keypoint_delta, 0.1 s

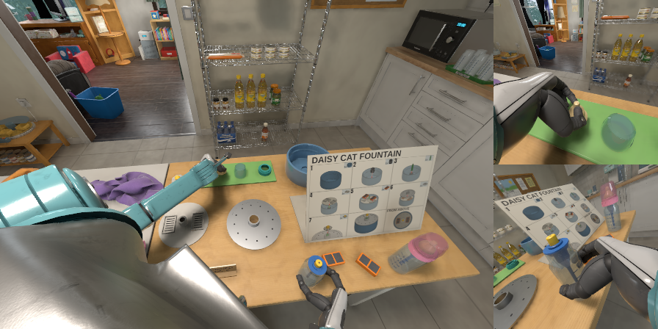R 180 587 158, -35 44 83, 92 0 39, 53, tips 16 11 124, 21 79 125, 5 79 125. L -109 579 565, 45 78 44, 70 0 -72, 1, tips 18 -34 106, 18 -57 108, 7 -43 69. Base. Head 40 45. Camera 642, 0 71 71, 100 0 0

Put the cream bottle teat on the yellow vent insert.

R500500500514500506487500494t500509499i500495500m500496499 L524484466505500493513500488t500494497i501507497m500500498 B500500500
